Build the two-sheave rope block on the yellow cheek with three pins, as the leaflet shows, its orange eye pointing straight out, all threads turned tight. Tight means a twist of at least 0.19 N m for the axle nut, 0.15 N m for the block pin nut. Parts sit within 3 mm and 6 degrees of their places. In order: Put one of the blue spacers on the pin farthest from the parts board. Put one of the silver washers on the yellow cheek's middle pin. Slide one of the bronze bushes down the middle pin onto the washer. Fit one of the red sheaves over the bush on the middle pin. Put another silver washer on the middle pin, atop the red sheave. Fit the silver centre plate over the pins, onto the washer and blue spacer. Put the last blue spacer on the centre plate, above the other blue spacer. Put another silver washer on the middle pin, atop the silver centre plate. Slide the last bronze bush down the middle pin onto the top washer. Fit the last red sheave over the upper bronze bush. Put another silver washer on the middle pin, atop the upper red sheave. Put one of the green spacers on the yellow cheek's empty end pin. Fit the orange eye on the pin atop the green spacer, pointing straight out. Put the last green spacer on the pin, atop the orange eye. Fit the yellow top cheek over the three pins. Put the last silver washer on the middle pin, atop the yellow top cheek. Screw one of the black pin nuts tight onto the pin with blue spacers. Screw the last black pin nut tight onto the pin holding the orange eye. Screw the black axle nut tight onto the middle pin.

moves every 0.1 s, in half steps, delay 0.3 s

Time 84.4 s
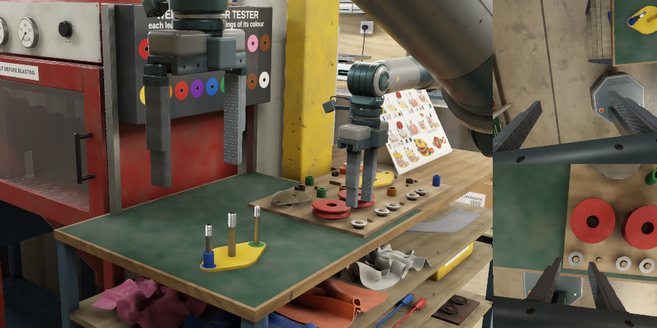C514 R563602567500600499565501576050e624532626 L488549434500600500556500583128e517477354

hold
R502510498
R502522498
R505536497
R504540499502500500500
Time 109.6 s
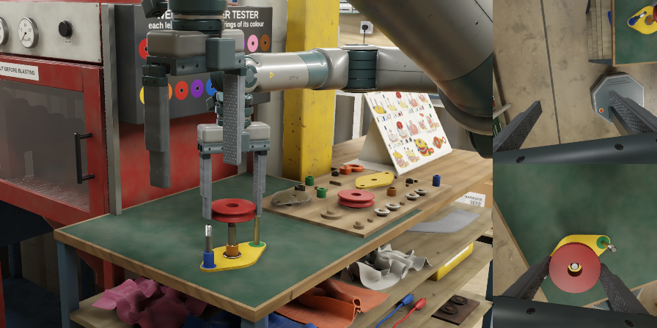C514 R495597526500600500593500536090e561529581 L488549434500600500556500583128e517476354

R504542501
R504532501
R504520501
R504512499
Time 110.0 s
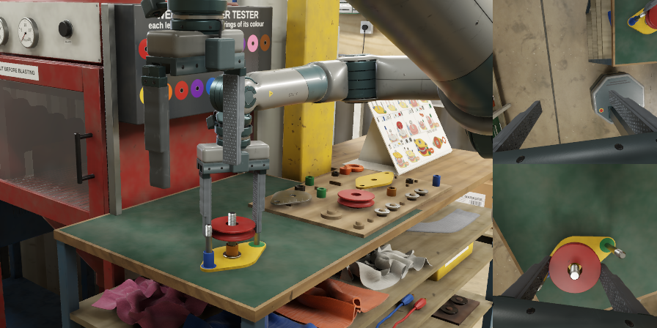C514 R495606526500600500593500536090e561534580 L488549434500600500556500583128e517476354

R502504498
hold
hold
hold
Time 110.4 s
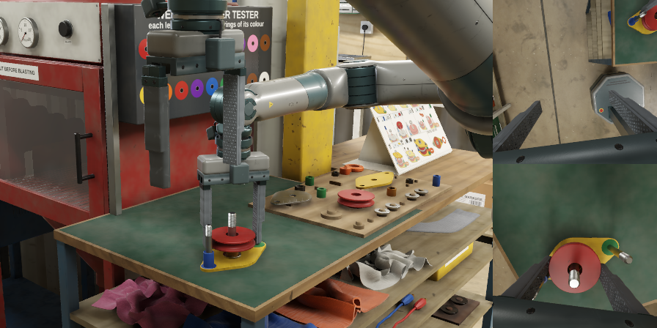C514 R495610525500600500593500536090e561536580 L488549434500600500556500583128e517476354

R504502501
R504508501
R504516501
R504520503502500500510
R504516501
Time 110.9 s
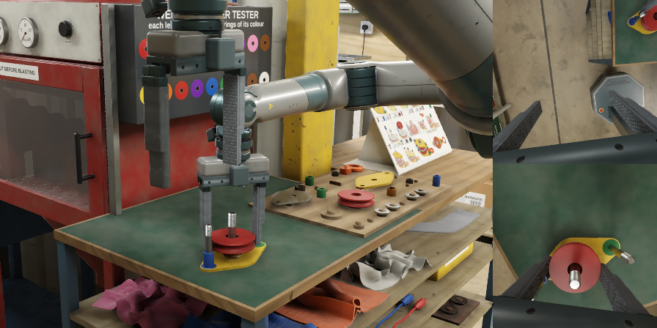C514 R495611525500600500593500536090e561537580 L488549434500600500556500583128e517476354

hold
hold
hold
hold
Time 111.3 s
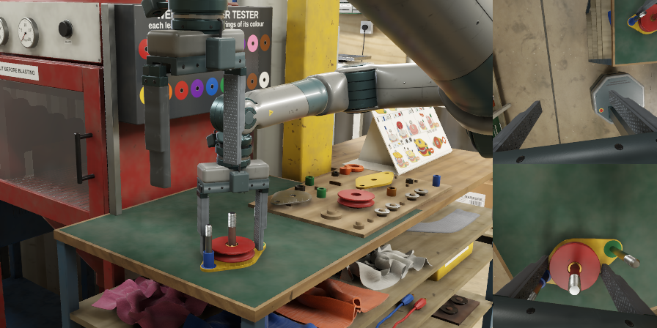C514 R495614525500600501593500536100e561539580 L488549434500600500556500583128e517476354

hold
hold
hold
hold
R504498503
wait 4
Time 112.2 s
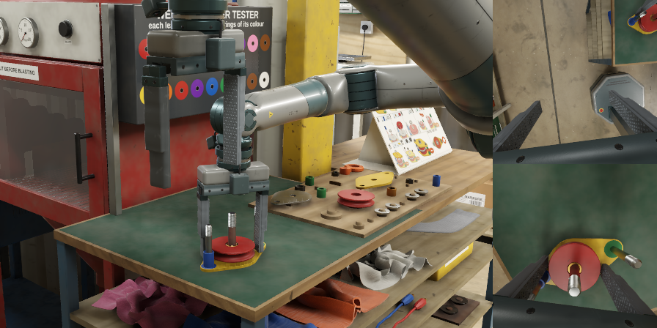C514 R495614526500600501593500536100e561539580 L488549434500600500556500583128e517476354

R504480501
R504460501
R506430501
R511406506500500500497
R527390519
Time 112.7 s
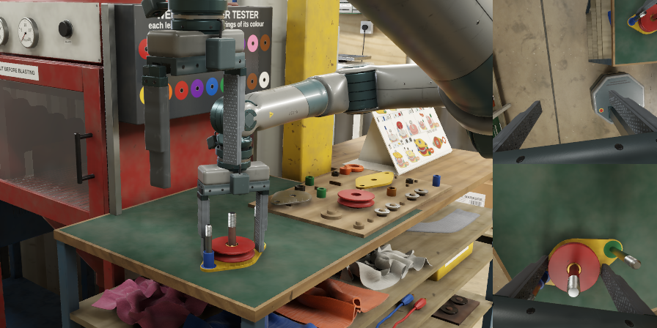C514 R496613526500600501593500536100e561538580 L488549434500600500556500583128e517476354

R549388535498502500494
R578404556498504500500
R601426572498506500494
R619452587500506500500
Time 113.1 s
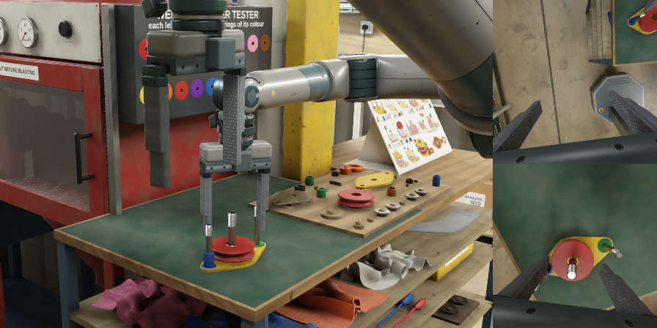C514 R497599527499600501593500536090e563529584 L488549434500600500556500583128e517476354

R630470595500508498494
R635486598500508498500
R639496599498508498493
R641500601498508498500
